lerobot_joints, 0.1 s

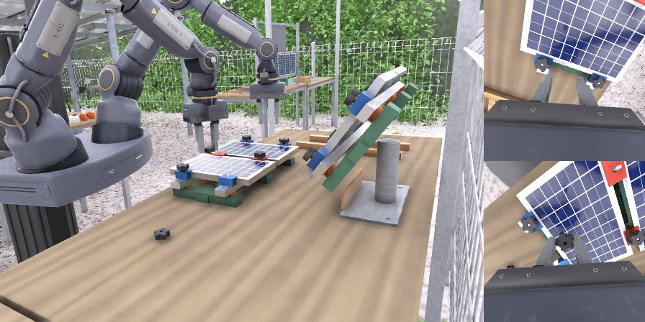R joints -24 46 12 99 -32 53 97, 420 15 129, -1 0 -100, 65 76 -1, 31. L joints -14 42 -34 83 3 56 76, 534 292 148, 1 -1 -100, -100 1 -1, 41. Torso joints 578. Base. Camera 753 -857 362, -26 92 -29, 97 25 -5
{"right_j1.pos": -23.6, "right_j2.pos": 45.9, "right_j3.pos": 11.7, "right_j4.pos": 98.6, "right_j5.pos": -32.1, "right_j6.pos": 52.7, "right_j7.pos": 96.8, "right_grip.pos": 28, "left_j1.pos": -14.4, "left_j2.pos": 41.6, "left_j3.pos": -33.7, "left_j4.pos": 83.3, "left_j5.pos": 2.9, "left_j6.pos": 55.8, "left_j7.pos": 76.4, "left_grip.pos": 37, "t1.pos": 578.2, "forward.pos": 0.0, "left.pos": 0.0, "turn_left.pos": 0.0}

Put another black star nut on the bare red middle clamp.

{"right_j1.pos": -28.9, "right_j2.pos": 49.5, "right_j3.pos": 14.2, "right_j4.pos": 91.9, "right_j5.pos": -31.1, "right_j6.pos": 57.4, "right_j7.pos": 96.9, "right_grip.pos": 1, "left_j1.pos": -14.4, "left_j2.pos": 41.6, "left_j3.pos": -33.7, "left_j4.pos": 83.3, "left_j5.pos": 2.9, "left_j6.pos": 55.7, "left_j7.pos": 76.4, "left_grip.pos": 37, "t1.pos": 578.5, "forward.pos": 0.1, "left.pos": 0.0, "turn_left.pos": 0.0}
